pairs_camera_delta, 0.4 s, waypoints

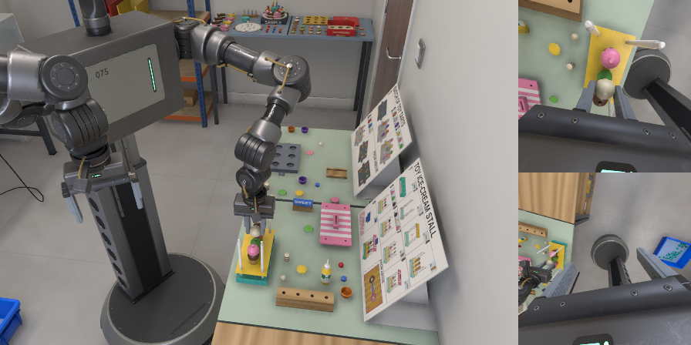R -311 75 853, 2 78 62, -94 23 -26, 110. L -11 169 1211, 2 79 62, -99 -8 14, 33. Base. Camera 1019, -2 -78 -62

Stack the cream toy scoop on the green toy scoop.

R: position x=+0 y=+0 z=+0 | L: position x=+0 y=+16 z=+11 grip=-10 | base forward=+0 left=+0 turn_left=+0.0
